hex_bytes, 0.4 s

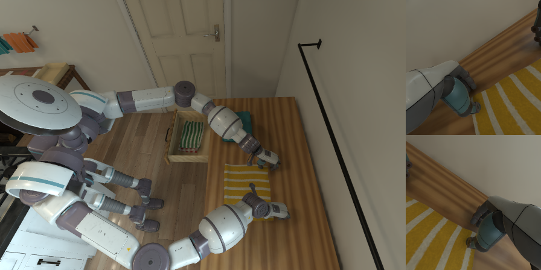R 233 1080 255, 0 100 1, 100 0 -8, 41, tips 21 27 153, 30 89 155, 6 89 155. L 250 1079 517, 1 100 0, -100 1 8, 41, tips 21 -28 153, 30 -89 155, 6 -89 155. Base. Camera 1886, -10 81 58, 99 12 0

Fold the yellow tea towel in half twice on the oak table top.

8D66BE6BE8447EB800BF48068447F38007C07FF8007C87FF81181D70D8058069A8BC88097C97F980083B7FA80181C7FA800800800
